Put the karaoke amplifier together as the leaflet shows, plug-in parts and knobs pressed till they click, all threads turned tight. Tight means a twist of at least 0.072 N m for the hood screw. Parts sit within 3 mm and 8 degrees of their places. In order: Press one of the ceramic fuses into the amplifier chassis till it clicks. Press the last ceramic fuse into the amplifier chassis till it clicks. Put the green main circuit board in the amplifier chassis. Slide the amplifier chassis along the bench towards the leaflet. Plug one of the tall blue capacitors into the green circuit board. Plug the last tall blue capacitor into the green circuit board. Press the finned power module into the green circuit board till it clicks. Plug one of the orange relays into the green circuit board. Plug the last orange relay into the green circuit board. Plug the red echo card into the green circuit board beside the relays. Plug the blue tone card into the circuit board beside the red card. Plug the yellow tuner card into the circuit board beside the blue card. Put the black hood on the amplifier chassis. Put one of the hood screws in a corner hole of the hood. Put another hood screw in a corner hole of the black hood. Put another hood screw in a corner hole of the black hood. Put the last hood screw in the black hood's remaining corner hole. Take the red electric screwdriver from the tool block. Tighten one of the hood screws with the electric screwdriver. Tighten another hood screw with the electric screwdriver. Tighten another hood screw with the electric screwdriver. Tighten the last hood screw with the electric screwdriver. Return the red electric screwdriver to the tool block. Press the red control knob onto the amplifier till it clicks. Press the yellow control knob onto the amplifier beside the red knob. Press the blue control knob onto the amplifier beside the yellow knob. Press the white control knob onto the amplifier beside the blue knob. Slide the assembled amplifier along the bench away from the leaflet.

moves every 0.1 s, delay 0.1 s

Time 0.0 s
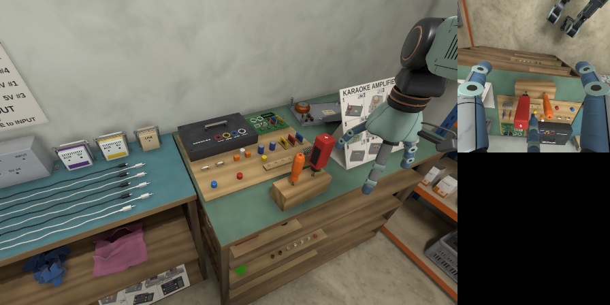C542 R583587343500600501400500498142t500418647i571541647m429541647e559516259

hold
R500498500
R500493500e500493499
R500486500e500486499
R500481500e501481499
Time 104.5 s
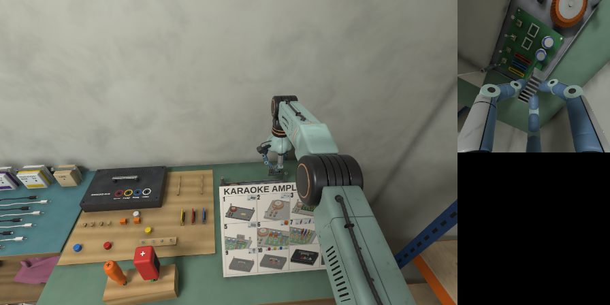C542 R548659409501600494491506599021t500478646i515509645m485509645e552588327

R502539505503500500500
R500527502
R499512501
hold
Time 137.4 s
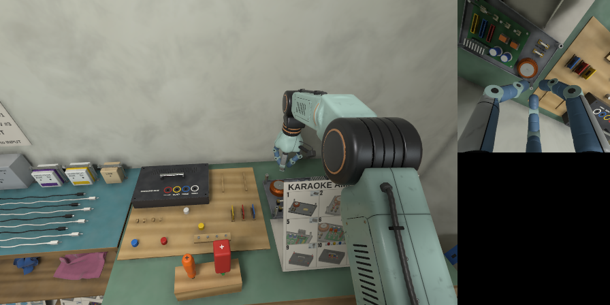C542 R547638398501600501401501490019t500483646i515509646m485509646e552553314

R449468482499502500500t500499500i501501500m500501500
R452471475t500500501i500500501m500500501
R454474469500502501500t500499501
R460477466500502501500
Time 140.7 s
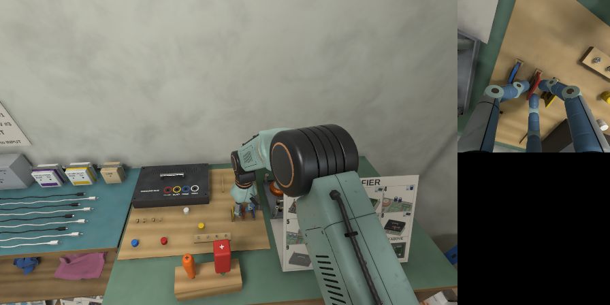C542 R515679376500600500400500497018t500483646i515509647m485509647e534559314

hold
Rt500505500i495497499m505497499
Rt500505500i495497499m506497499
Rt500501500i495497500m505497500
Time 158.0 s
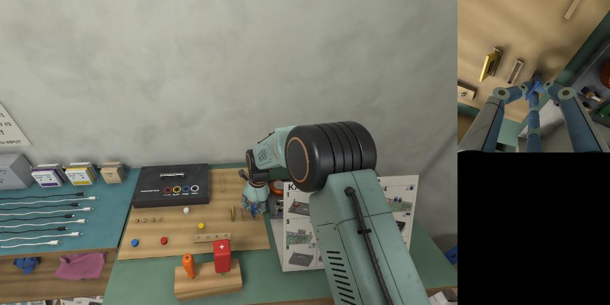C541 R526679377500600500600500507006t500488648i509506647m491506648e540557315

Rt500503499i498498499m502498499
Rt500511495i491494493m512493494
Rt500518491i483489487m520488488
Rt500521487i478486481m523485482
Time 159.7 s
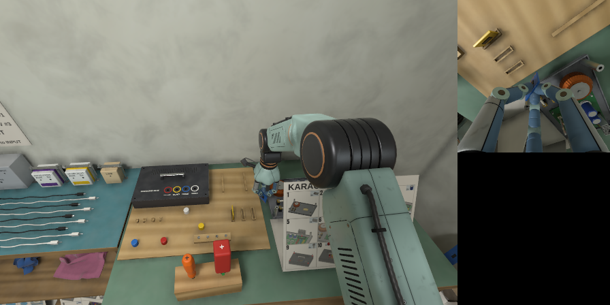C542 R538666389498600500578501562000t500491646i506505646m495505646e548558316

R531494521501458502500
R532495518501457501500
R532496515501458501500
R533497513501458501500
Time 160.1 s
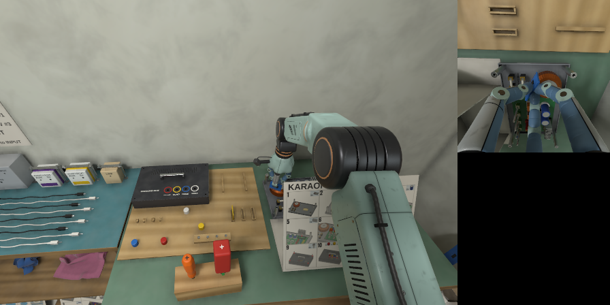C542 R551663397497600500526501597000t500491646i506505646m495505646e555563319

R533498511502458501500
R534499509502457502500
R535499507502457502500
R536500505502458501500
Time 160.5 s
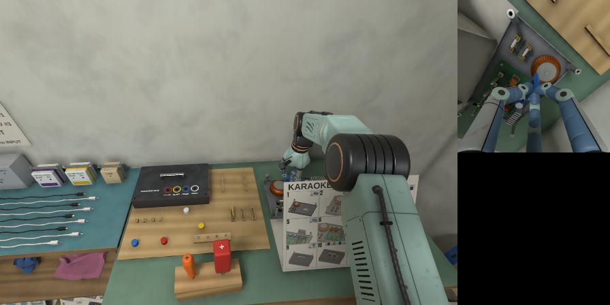C542 R566662402495600499463499593000t500491646i506505646m495505646e564569321

R537500503503458501500
R537501500503458501500
R537501498503458501500
R537503496502459501500
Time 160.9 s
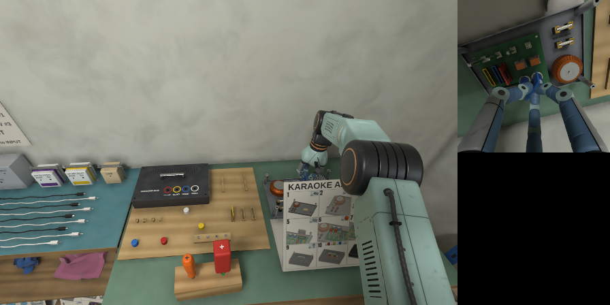C542 R582662403493600500415494552000t500491646i506505646m495505646e572573322

R535504495503461501500
R530505494503468501500
R522505494502476500500
R514508496501485500500
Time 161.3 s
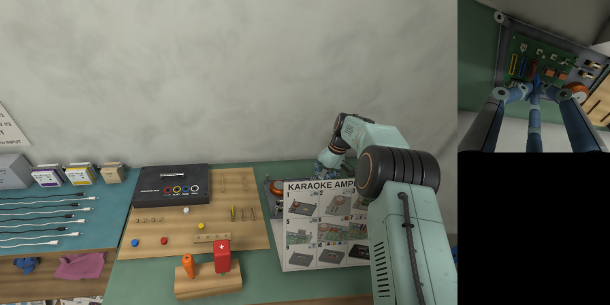C542 R596664401492600500400492502000t500491646i506505646m495505646e579575321

R507511498500493500500
R502515500
R500517500
R500512500
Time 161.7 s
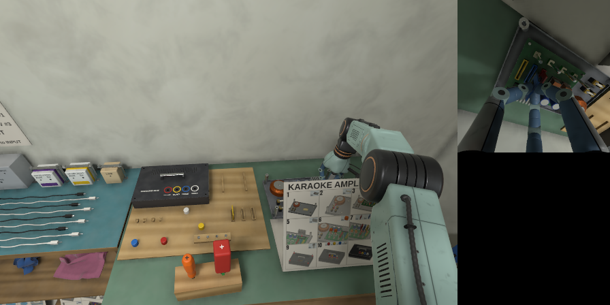C542 R599670400492600499401492492000t500491646i506505646m495505646e580579322

hold
hold
hold
R500504499502500500500t500527482i470481472m530481472
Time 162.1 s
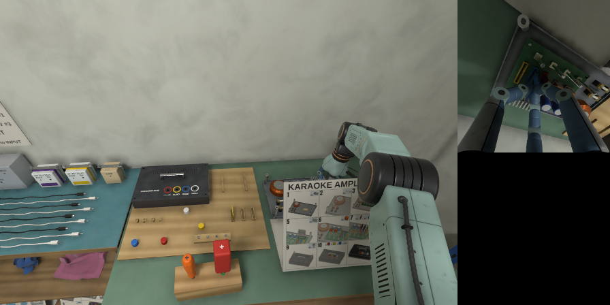C542 R599672400492600500401492492000t500491646i506505646m495505646e581580322

R501508498502501499500t500530478i466479465m534478465
R501508498501502499500t500531477i466478464m534478464
R500508500501501500500
R501509500
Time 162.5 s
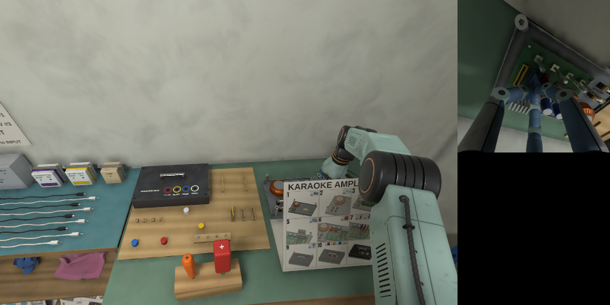C541 R599675400493600502400493493000t500492646i505505646m496506645e581579322

R501511500
R500513500
R500514501t500529478
R500511500
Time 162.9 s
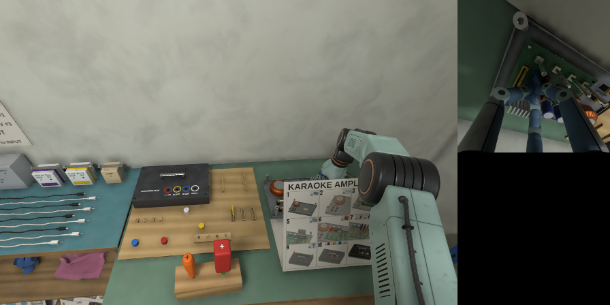C541 R600676400493600503400493493000t500492645i505506646m496506645e581580322

Ri466478464
hold
hold
R501507500t500516491i480487485m519487485
R501503500499500499500t500499500i499500500m501500500
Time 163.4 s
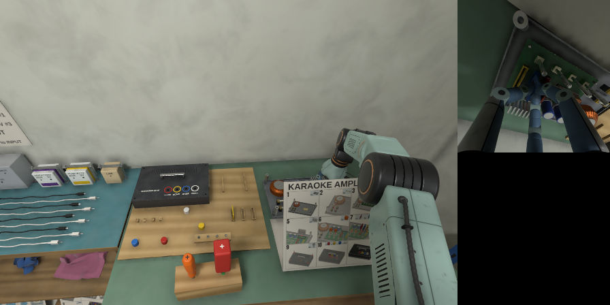C541 R600676400493600503400493493000t500492645i505506645m496506645e581580322

R500500501498500496500t500498500i502501500m499501500
R498498502498500493500t500496500i503502500m497502500
Rt500493500i506503500m493503500
R499498501499500498500t500492500i506502500m493502500
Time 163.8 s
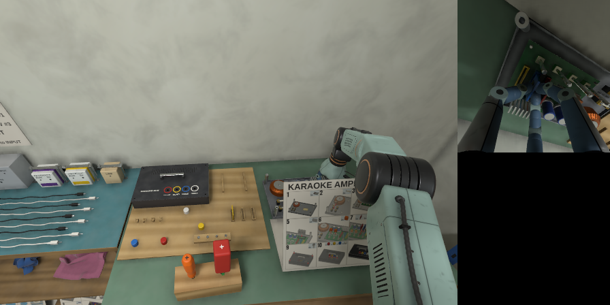C542 R599676400499600501400499493008t500487646i509508646m492508646e579579322

Rt500495500m494501500
Rt500499501i504500501m496500501
R500499500
R500489499
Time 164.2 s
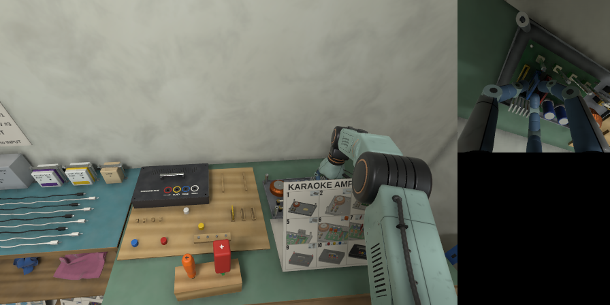C542 R599675400500600500400500494018t500482646i514509647m486509646e578580322

R499477500i501500500
R497468501
R492465501
R479464504
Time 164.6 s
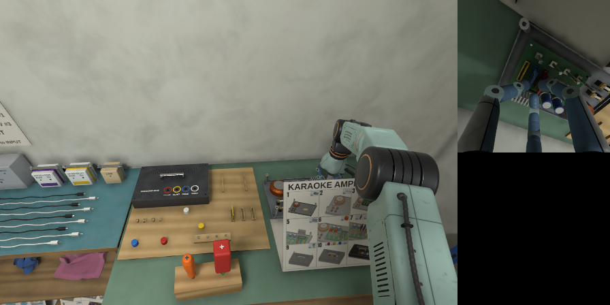C542 R598665400500600500400500494019t500483647i515509647m485509647e577572320

R465466506
R452470506
R444476505
R440481502
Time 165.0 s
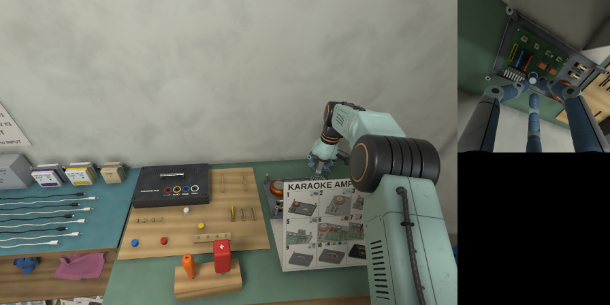C542 R581650402500600500400500494019t500483647i515509647m485509647e566565319

R439485499
R438490494
R437492490
R438495485500501500500
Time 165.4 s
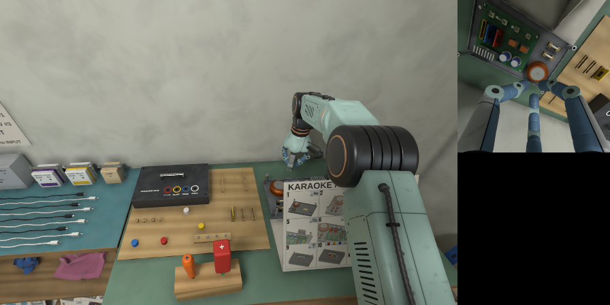C542 R554645401500600500400500494019t500483647i515509647m485509647e553558316

R440498480
R442500476
R443502472
R446505469
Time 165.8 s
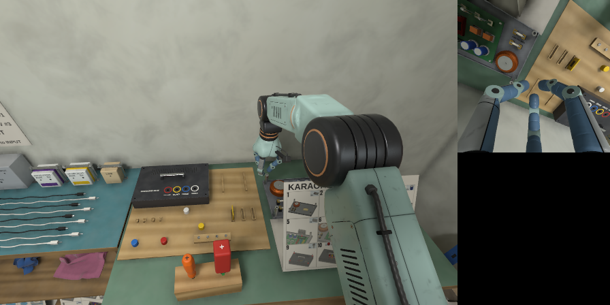C542 R528644391501600500400501495019t500483647i515509647m485509647e541550310

R450509467
R459512470
R471514477
R484518486
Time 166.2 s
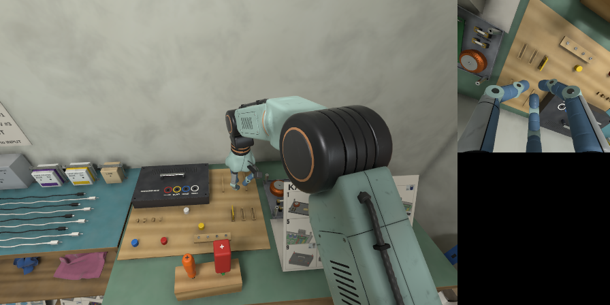C541 R508648378501600500400501495019t500483647i515509647m485509647e533545305

R494522495
R499531499
R500537500
R500534500
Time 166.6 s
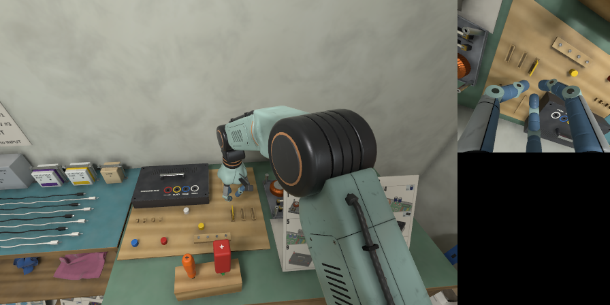C542 R505660375500600500400500495019t500483647i515509647m485509647e531551308

R500524500
R500513500
hold
hold
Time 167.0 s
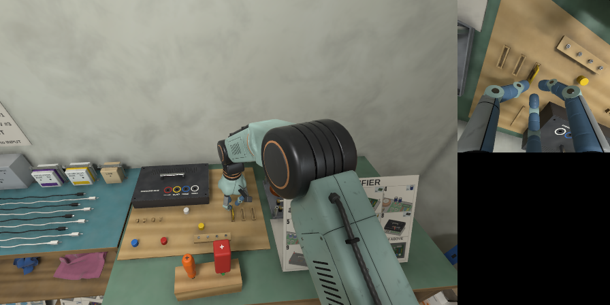C542 R504669375500600500400500495019t500483647i515509647m485509647e530554310

hold
R500508499500499500500
R500516498
R500520498500499500500
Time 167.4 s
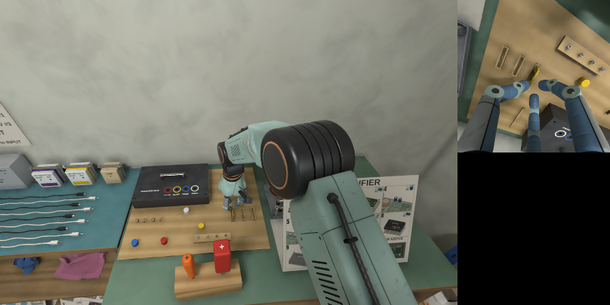C542 R504672375500600500400500494019t500483647i515509647m485509647e530556311

R500519499
R500515500
R500511500
hold
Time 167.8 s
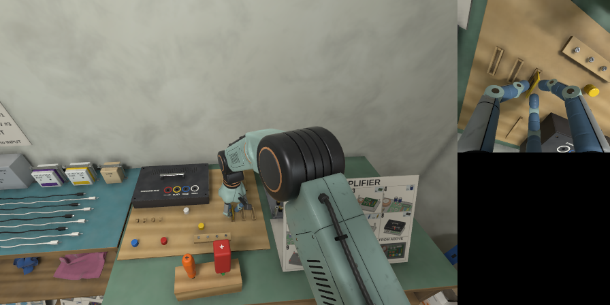C542 R504679375500600500400500493019t500483647i515509647m485509647e529560313

hold
Rt500505500i495497500m505497500
hold
Rt500506500i495497500m505496500
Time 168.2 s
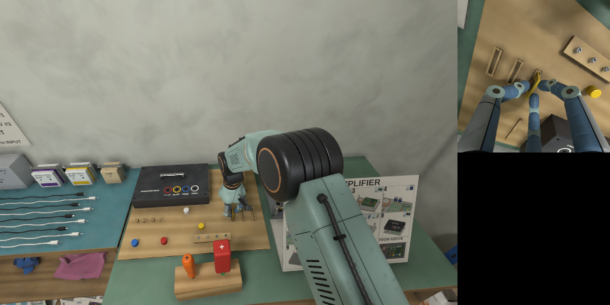C542 R504679375500600500400500493010t500487647i512507647m489507647e529560313

Rt500506500i495497500m505496500
Rt500504500i495497500m505496500
Rt500500499i499499499m506496499
Rt500506497i494496496m507495496
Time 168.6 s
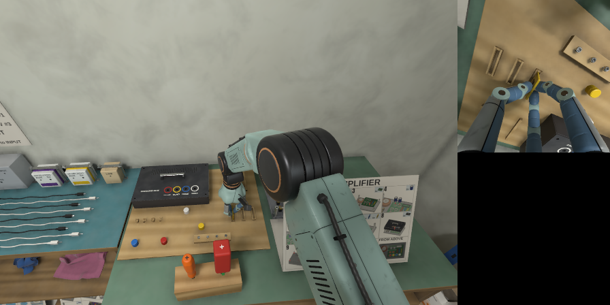C541 R504679375500600500400500493005t500488648i509506648m492505648e529560313

Rt500514492i486491490m514491489
Rt500521488i479487484m520487483
Rt500522487i478486483m521486482
Rt500520488i478486483m521486482
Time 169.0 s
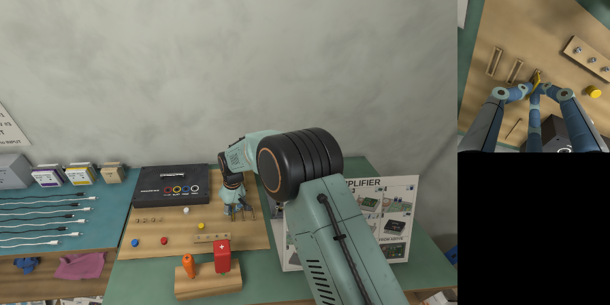C542 R504679375500600500400500493001t500491646i506505646m495505646e529560313

R500500500t500519489
hold
hold
R500491500
R500480500
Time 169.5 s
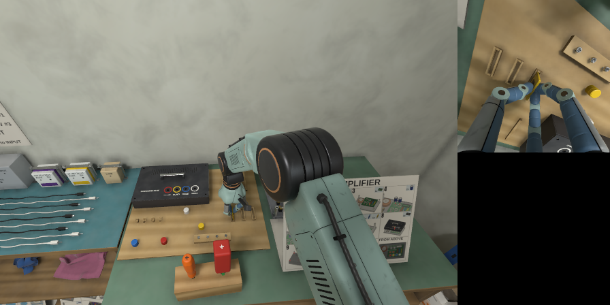C542 R504677375500600500400500493000t500491646i506505646m495505646e529559313

R500468500
R500460500
R500449500
R500442500
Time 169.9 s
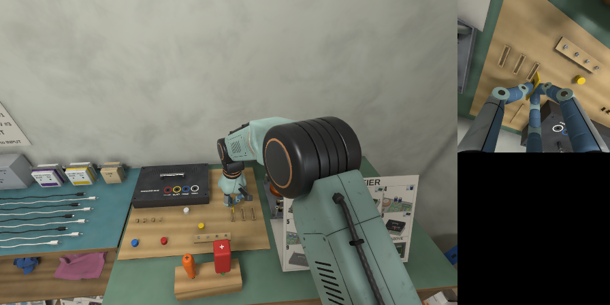C542 R504660375500600500400500493000t500491646i506505646m495505646e531549307

R500439500
R500441500
R500447500
R500456501
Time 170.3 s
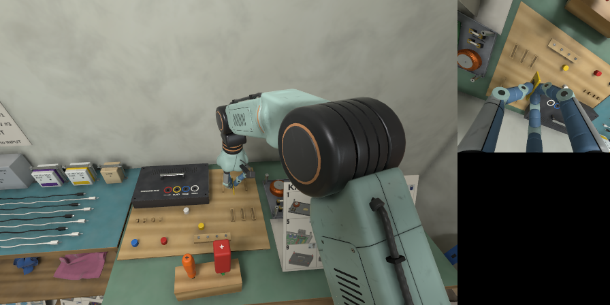C541 R504632375500600500400500493000t500491646i506505646m495505646e534539300

R502471502
R505485505
R514497511
R524504518500500501500
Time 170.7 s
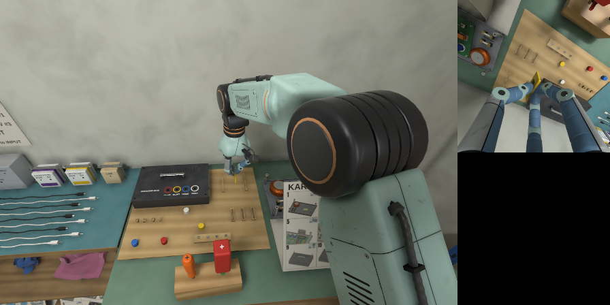C541 R507626377500600500400500493000t500491646i506505646m495505646e536538299

R536509526
R545512530500500501500
R550514530500499501500
R553516528500499501500
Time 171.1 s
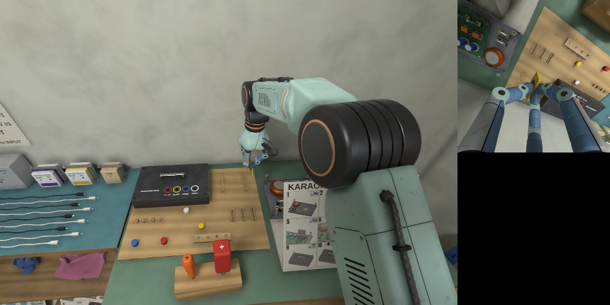C542 R526631389498600499400498492000t500491646i506505646m495505646e543546307

R554517524501500501500
R557517522501500501500
R558518518501500501500
R558520515500500501500
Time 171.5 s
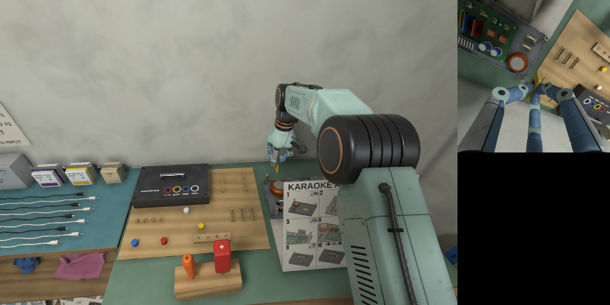C542 R550639399496600500400496492000t500491646i506505646m495505646e554555315

R558520511500500501500
R558521507501500501500
R557523504501500501500
R557525501
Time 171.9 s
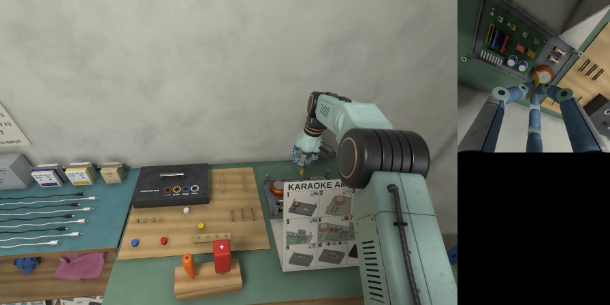C541 R576648403494600500401494492000t500491646i506505646m495505646e567565320

R555528498500500501500
R553530496
R547534494501500501500
R536533494
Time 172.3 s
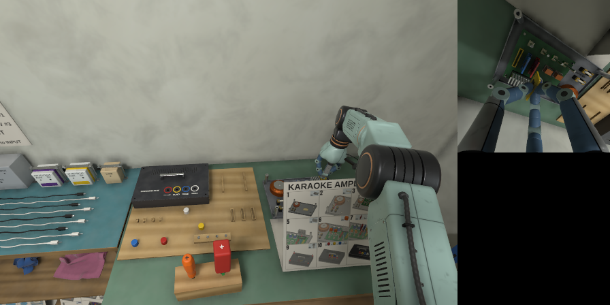C542 R599662401492600500401492492000t500491646i506505646m495505646e580577321

R523529496
R510522498
R503512500
hold
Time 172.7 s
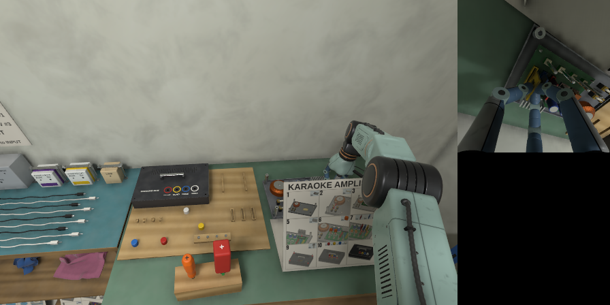C542 R605671400492600500401492492000t500491646i506505646m495505646e584583322

hold
R500500500
R500501500t500523486i475484479m525483478
R501504500t500530478i467479467m533479466
R501507501500501499500t500531477i466478465m533478464
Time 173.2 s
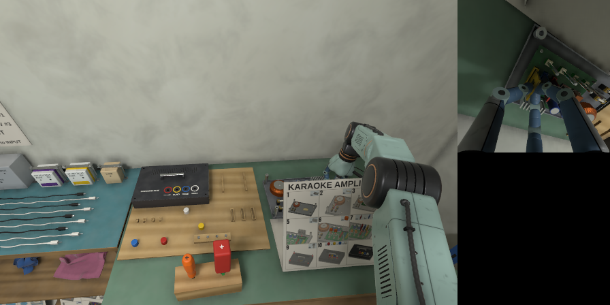C542 R605672400492600500401492492000t500491646i506505645m496506646e584583322

R501509501m533478464
R500508501
R500509500i466478465
R500511500
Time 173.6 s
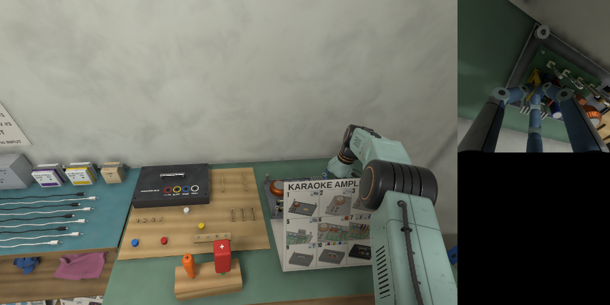C541 R606675401493600501401493493000t500492645i505506645m496506645e584585323

R500513500
R501514499499500500500m533477464
R501512500
hold
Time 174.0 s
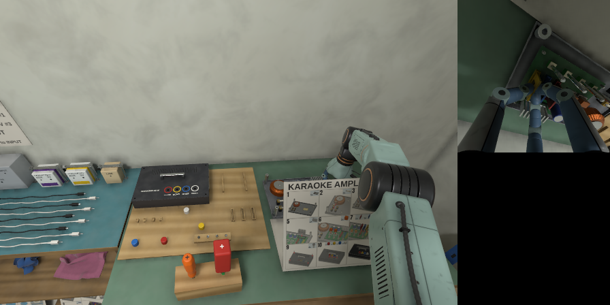C541 R606677401493600501400493493000t500493645i505506645m496506645e584587323

hold
R500507500t500523485i473482476m527481475
R500503500t500508496i489493494m510493494
R500500499499500496500t500499500i501500500m499500500
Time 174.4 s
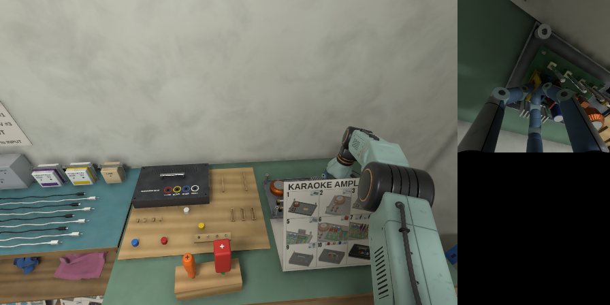C541 R606676401493600500400493493000t500492645i506506646m496506646e584587323

R499498499500500493500t500497500i502502500m498502500
R498498499500500495500t500496499i504502499m496502499
Rt500493500i506502500m493502500
Rt500493500i506501500m493501500
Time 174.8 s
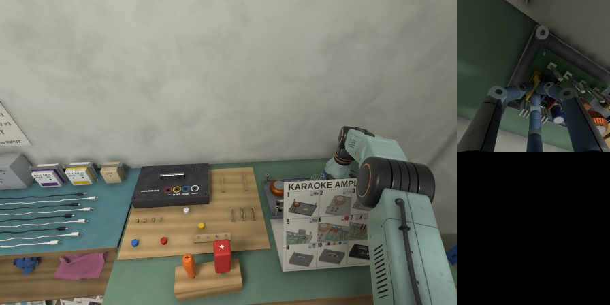C541 R605676400500600500400500493009t500486645i510508645m491508645e581583322

Rt500496501i505501501m494501501
R500498500
R500489500i502501501m498500501
R500479500
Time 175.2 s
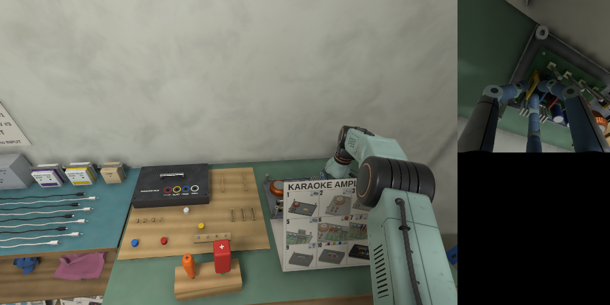C542 R605674400500600500400500493018t500482646i514509646m486509646e581582322

R500468500
R500461500
R500462500
R499468500
